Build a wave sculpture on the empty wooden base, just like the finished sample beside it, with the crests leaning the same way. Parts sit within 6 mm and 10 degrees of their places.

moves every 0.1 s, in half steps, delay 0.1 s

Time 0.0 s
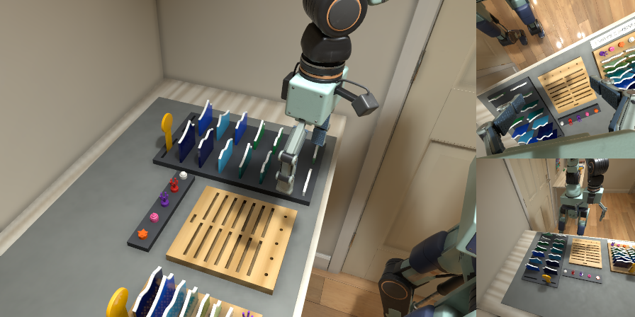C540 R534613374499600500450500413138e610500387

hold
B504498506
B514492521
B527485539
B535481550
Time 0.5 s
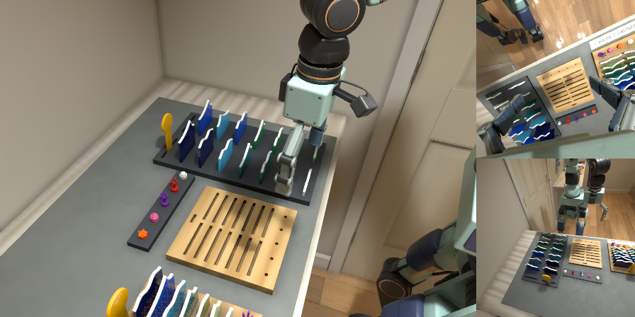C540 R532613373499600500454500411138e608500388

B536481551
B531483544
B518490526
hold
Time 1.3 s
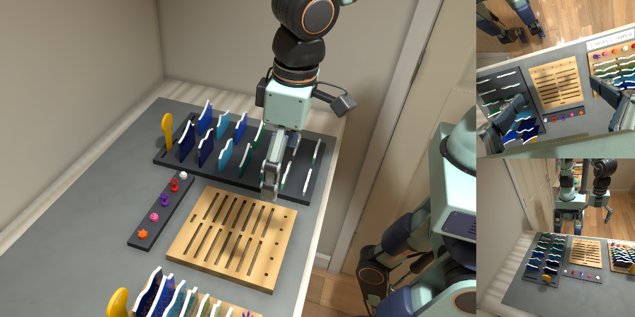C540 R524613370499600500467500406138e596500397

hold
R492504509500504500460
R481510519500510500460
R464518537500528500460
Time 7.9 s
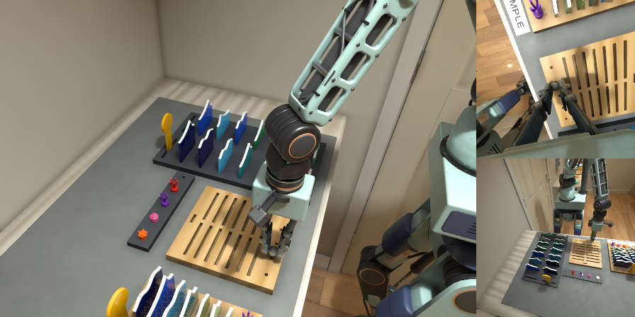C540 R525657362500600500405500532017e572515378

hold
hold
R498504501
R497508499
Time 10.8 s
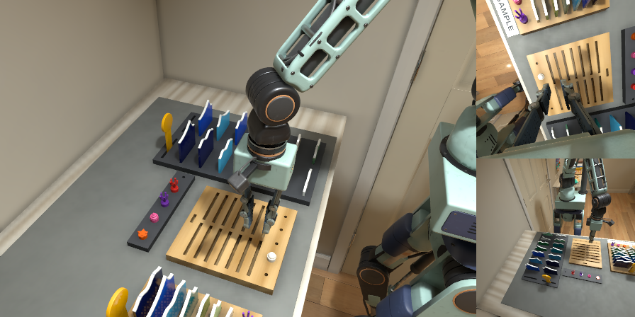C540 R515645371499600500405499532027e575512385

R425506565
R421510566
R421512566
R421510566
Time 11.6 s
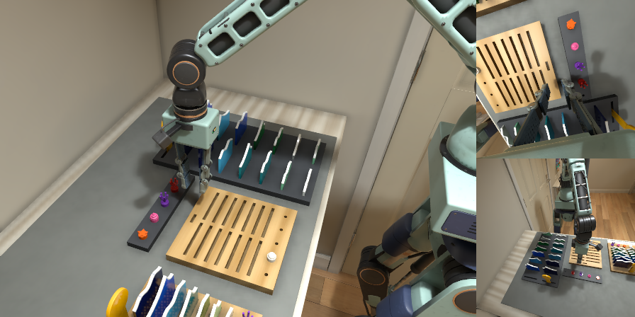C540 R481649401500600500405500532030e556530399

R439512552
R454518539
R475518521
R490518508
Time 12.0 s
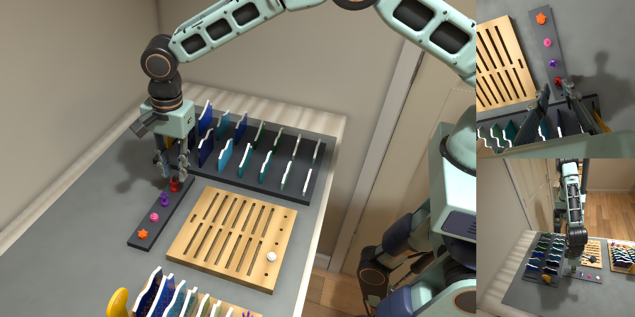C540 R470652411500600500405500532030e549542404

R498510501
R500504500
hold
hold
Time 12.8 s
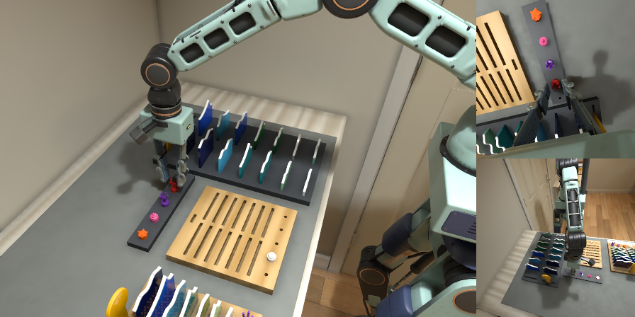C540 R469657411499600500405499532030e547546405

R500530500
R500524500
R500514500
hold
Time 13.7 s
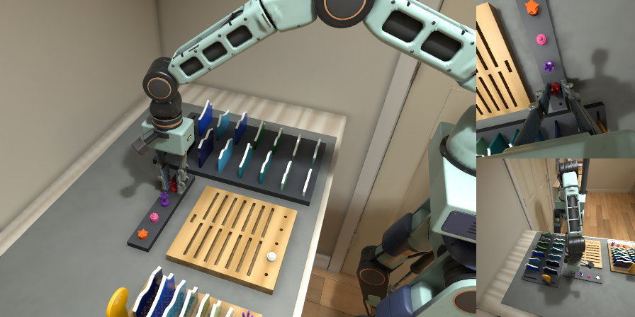C540 R469663411499600500405499532021e545549405

hold
hold
hold
hold
R500488500
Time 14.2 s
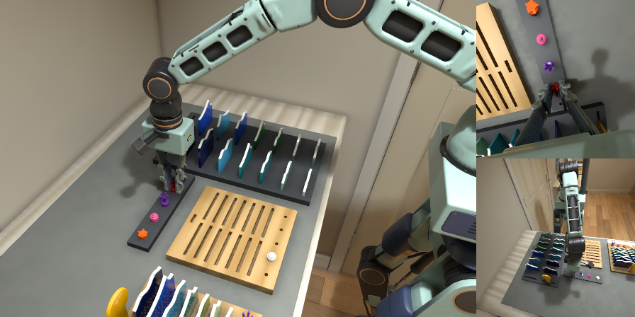C540 R469663411499600500405499532017e545549405

R502472499
R505458496
R509450489
R522452476
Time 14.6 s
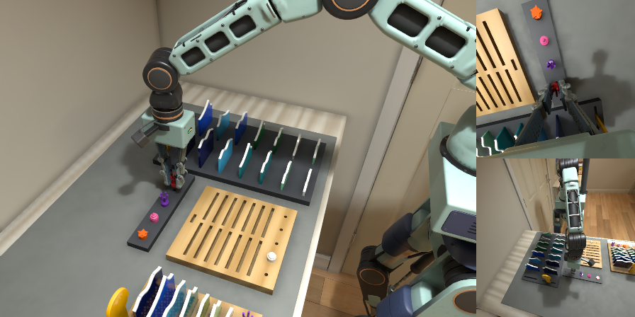C540 R470657410499600500405499532017e547546404

R535460461
R551470445
R562480433
R568492427e537450471
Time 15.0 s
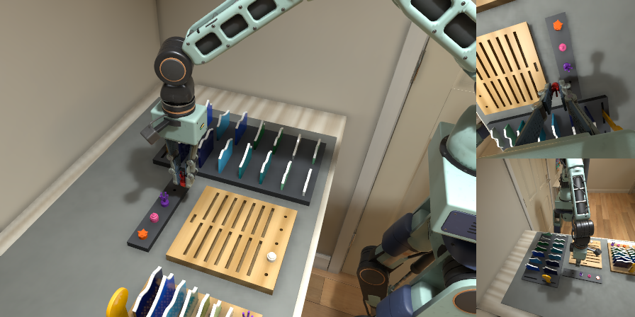C540 R478649401498600500405498532017e553534400

R572498424e535456472
R571500422
R572500419
R572502424
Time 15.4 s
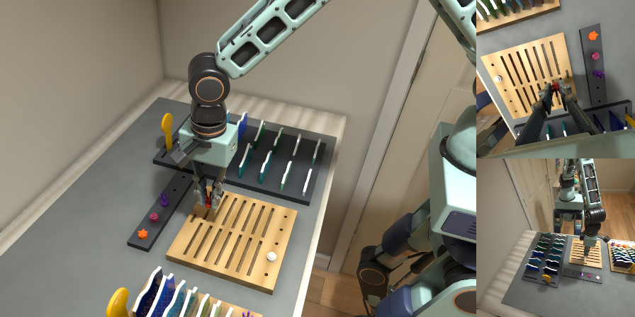C540 R494648384498600501405498532017e561524392

R572502424
R571502422
R570502424
R567508429
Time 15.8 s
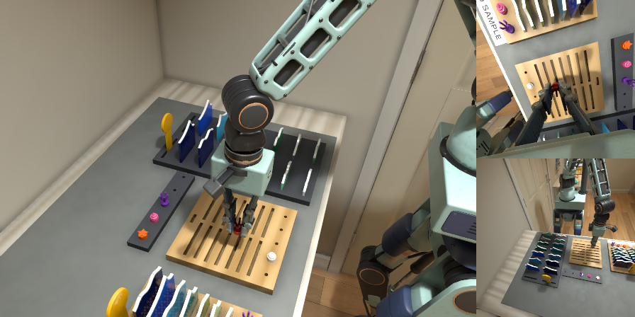C540 R509649366498600500405498532017e569517383

R561516436
R545528451
R528534470
R514532485
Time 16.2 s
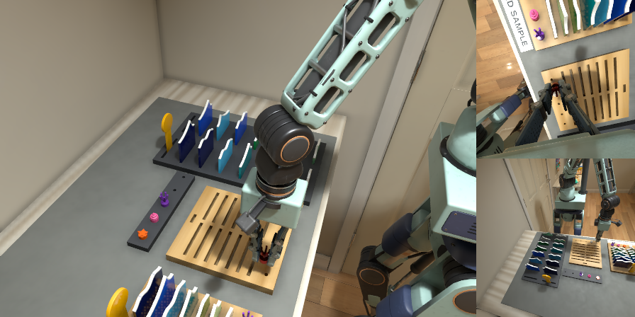C540 R521653354499600501405499532017e573515375

R504526494
hold
hold
R500500500
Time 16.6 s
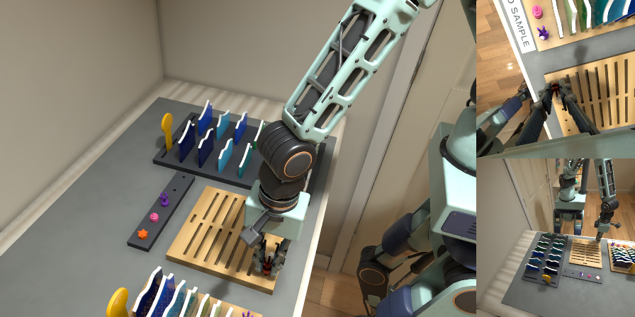C540 R522658352499600500405499532017e571518373

hold
R500502500
R500510500
R500518500
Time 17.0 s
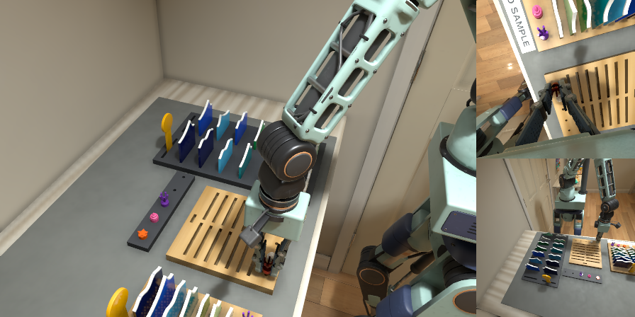C540 R522658352499600500405499532017e570518373

R500520500
R500516500
R500516500e487510506
R500518500e487510504
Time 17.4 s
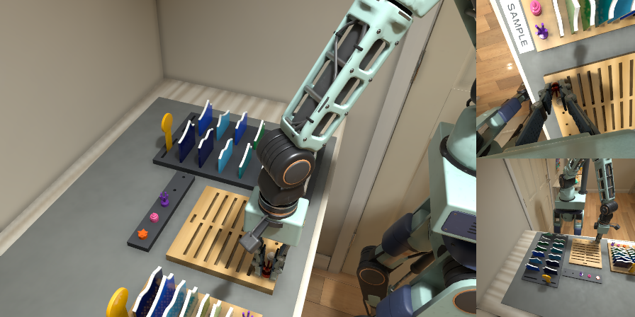C540 R522662352499600500405499532017e568520372

Re492508501
R501514502
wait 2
R501508502
R501502502500500500510
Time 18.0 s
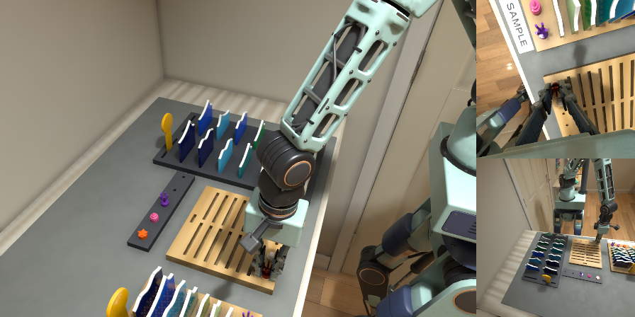C540 R522662352499600500405499532017e568520373

R501502502500500500509
R500500500
hold
R499496498
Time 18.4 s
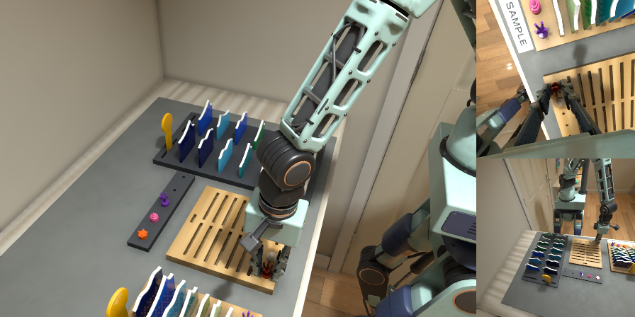C540 R522662353499600500405499532026e568520373

R500488500
R500474500
R498456501
R495446504
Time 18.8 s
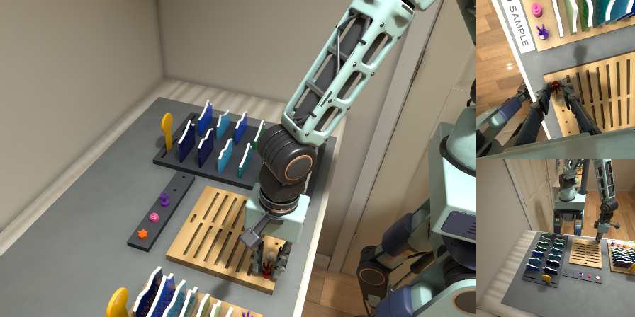C540 R522658352499600500405499532026e569518374

R489448510
R477458518499500498504
R459470530
R447480543
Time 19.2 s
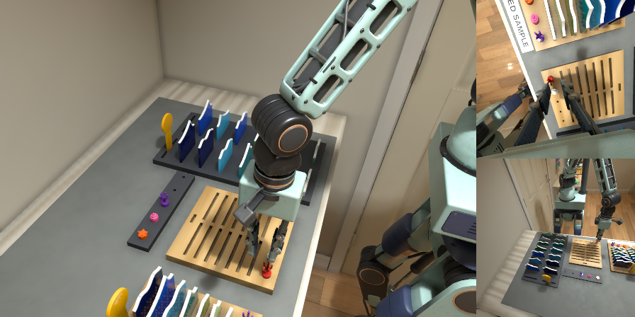C540 R518648355499600500405499532029e574514377

R434490554
R425498561
R421506562
R421510562
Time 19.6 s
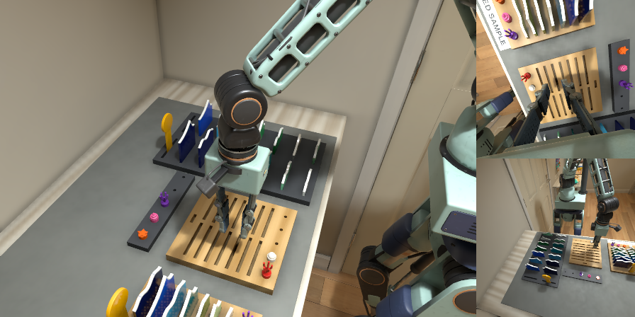C540 R503646368500600500405500532030e569517383

R420512564
R418510565
R420510562
R420510564e456554533
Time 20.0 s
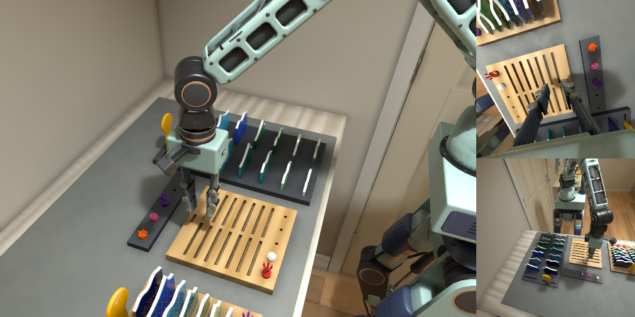C540 R486648382500600500405500532030e559527389

R422510564e459558535
R425510559e461562530
R438514548e467558521
R453516537e475548515
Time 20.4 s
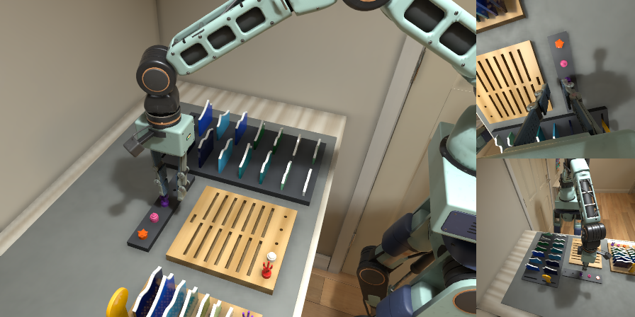C540 R470650395500600500405500532030e549540396

R475518519e484532508
R490518508e492516503
R496512501e500504500
hold
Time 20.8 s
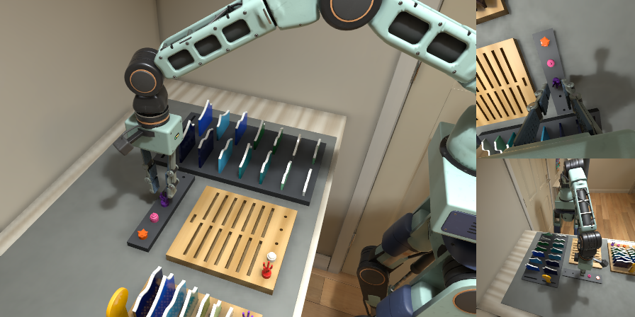C540 R465654399500600500405500532030e545548399

hold
hold
R500510500
R501522502
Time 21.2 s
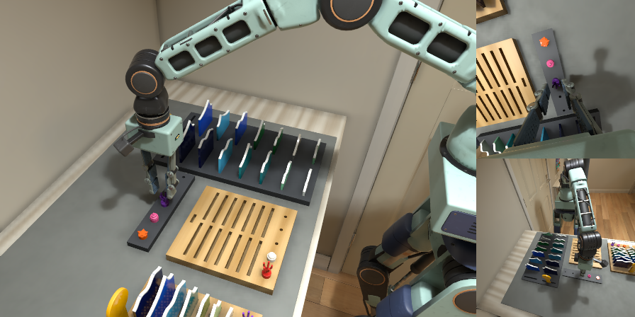C540 R465654399499600500405499532030e545548399

R501530502
R500532500
R500530500
R500526500
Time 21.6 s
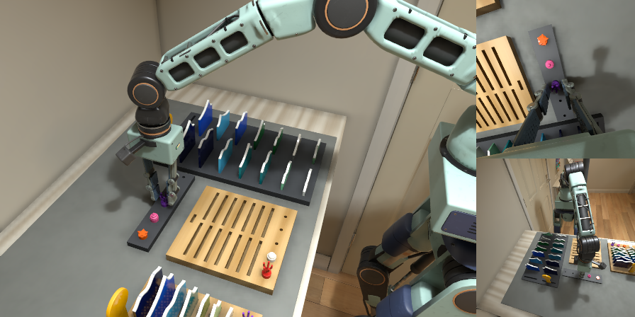C540 R465660399499600500405499532030e544551399

R500514500
hold
hold
R500500500502500499470
hold
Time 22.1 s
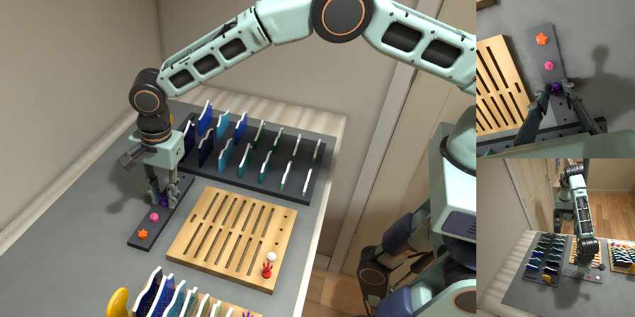C540 R465663399499600500405499532030e543553398

hold
hold
hold
hold
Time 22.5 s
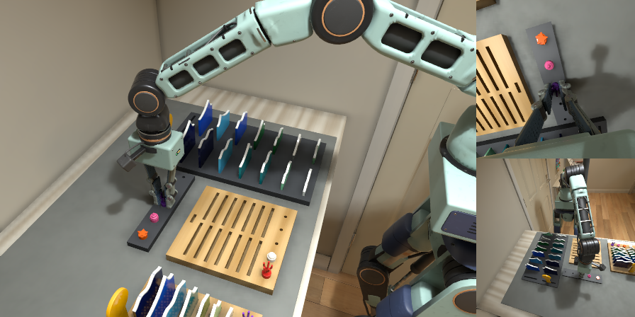C540 R465663399499600501405499532017e543553398

hold
hold
R500486500
R502470499
R512454498
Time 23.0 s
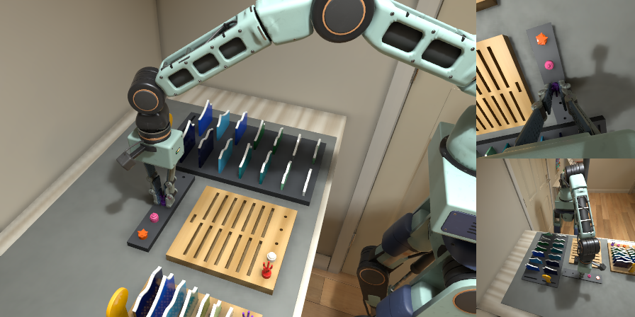C540 R465661399499600501405499532017e543553398

R524448496
R547450495
R567460493
R585470491
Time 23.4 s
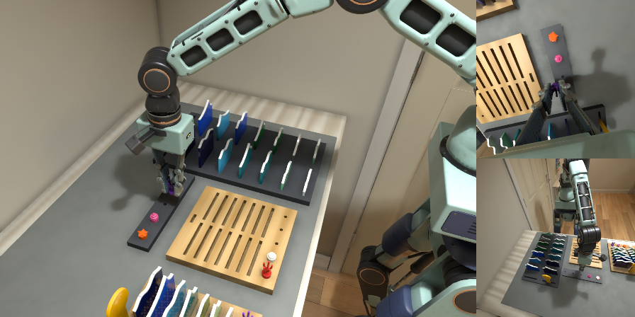C540 R472651398499600501405499532017e549541398

R599480488e558420504
R608488488e560428503
R610492489
R612494488
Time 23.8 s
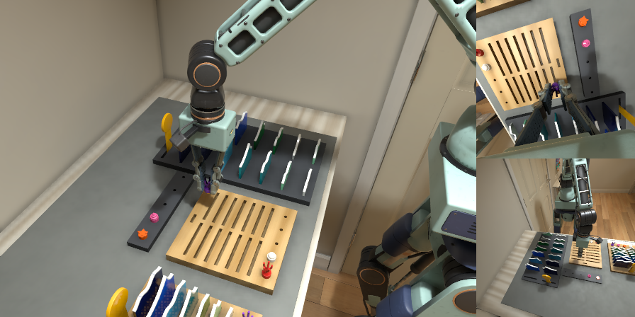C540 R494647396498600501405498532017e561524397

R612496488499500498500
R610498489
R608502488
R596510489
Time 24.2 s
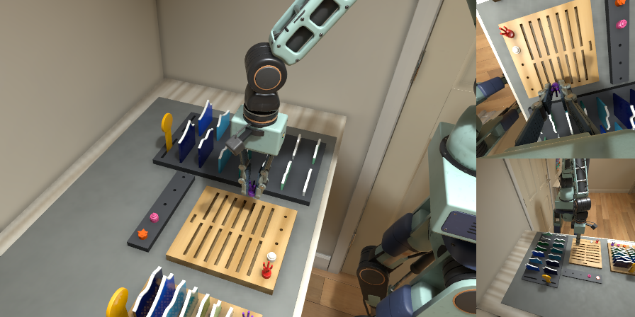C540 R518646393498600501405498532017e575512395

R579522491
R557538494
R539548496
R520540498
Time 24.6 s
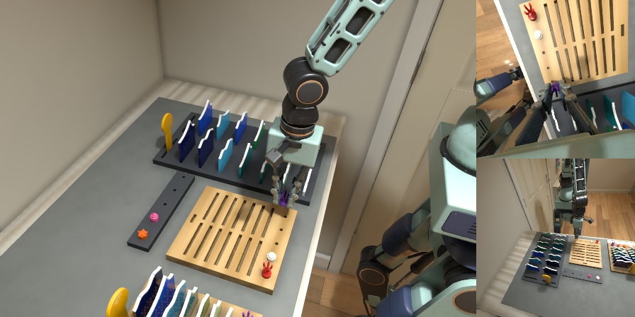C540 R533653391499600501405499532017e581508394

R508528499
R502514499
R498504501
hold
